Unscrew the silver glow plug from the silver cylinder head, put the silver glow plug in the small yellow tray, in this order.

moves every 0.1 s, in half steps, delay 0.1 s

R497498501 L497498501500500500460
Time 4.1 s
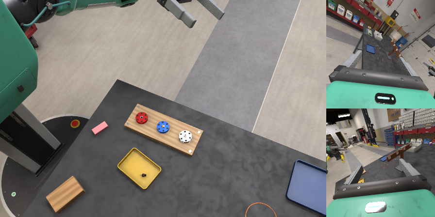C561 R473604225586510550550506413111e358663207 L522605364564520426438456435110e459659466

L496502491507498499460
L494506477516498499460
L492514462525498499460
L489524454534496499476e561394517
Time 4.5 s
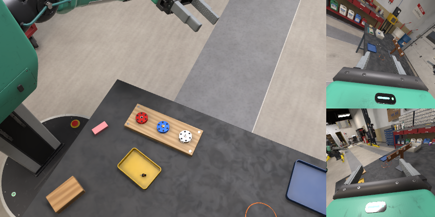C561 R473604225586510550550506413111e358663207 L521607360565528429439464429043e465649469

L487528451538496501500e571374506
L490522462530498502500e555378505
L493518479523500503500e534404504
L494518486518500504500e530448488
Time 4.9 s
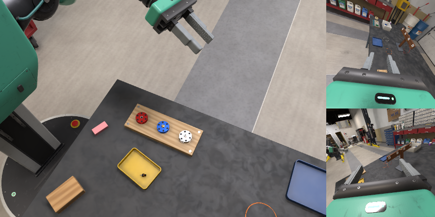C561 R473604225586510550550506413111e358662207 L520612352567542439441480422040e475629470

L494516486516500504500e537496471
L495516484516502504500e542532452
L494518481516502504500e545550442
L492524476520502505500e552552423
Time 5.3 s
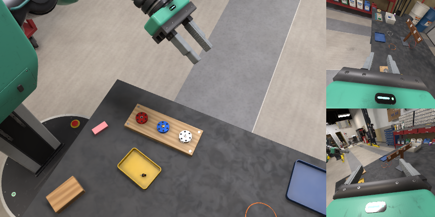C561 R473604225586510550550506413111e358662207 L519616348565552444441488420040e482625465

L487542462534504512500e570550394
L483558449547508519500e579538369
L480566445551512523500e570518374
L478570449548514529500e556486401
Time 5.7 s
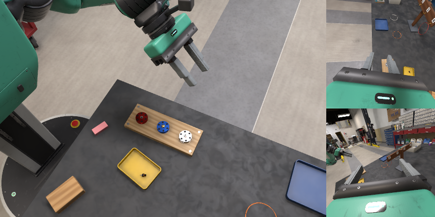C561 R473604225586510550550506413111e358662207 L516629338554575462436507423040e500636437

L477572457546516534500e545462424
L478572462544518537500e537454440
L478574467539518542500e529456445
L479570474532518543500e521464457
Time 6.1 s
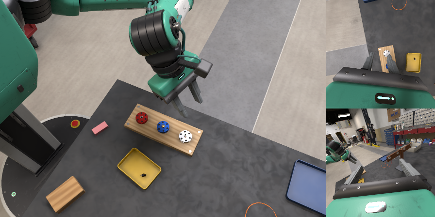C561 R473604225586510550550506413111e358662207 L512645329527595486425511435040e508627423

L482560482524516541500e516466468
L487544491517512533500e511474479
L491526496510508521500e506488483
L495512497505504512500
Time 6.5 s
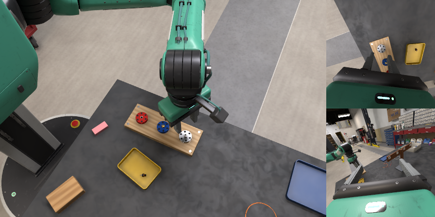C561 R473604225586510550550506413111e358663207 L509656326503600499418502443040e511622418

L497504501
L499500502
hold
hold
hold
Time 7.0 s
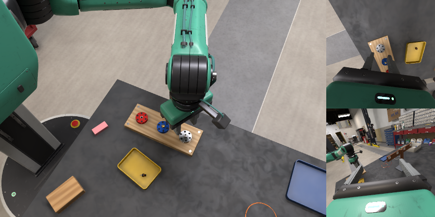C561 R473604225586510550550506413111e358662207 L509657326500600500417500444040e511622417

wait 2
L496496503
hold
L499498502
hold
L499500502500500500482
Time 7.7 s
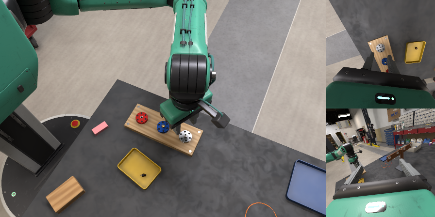C561 R473604225586510550550506413111e358663207 L509656326500600500417500444040e511622417

L500508500
L501520498
L501532498500502500500
L501542498
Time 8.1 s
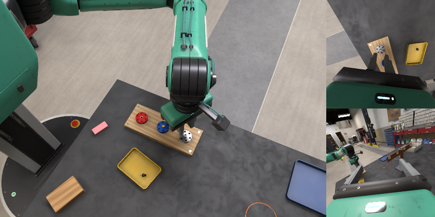C561 R473604225586510550550506413111e358663207 L509660326500600500417500444022e511623417

L501542498
L500534500
L500522500
L499512502
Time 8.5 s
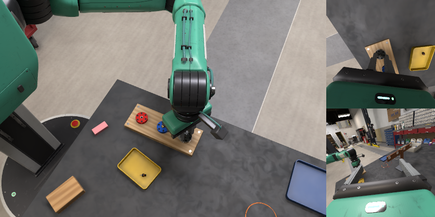C561 R473604225586510550550506413111e358663207 L510668325500600500417500445022e510626418

L499506502
hold
hold
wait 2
L497500501500490500478
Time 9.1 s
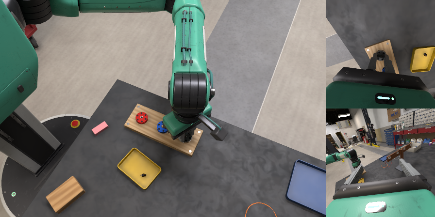C561 R473604225586510550550506413111e358662207 L510669325500600500417500445022e510627418

L498500499500474500500
L498498499500442500500
L498498499500408500500
L498498499500394500500
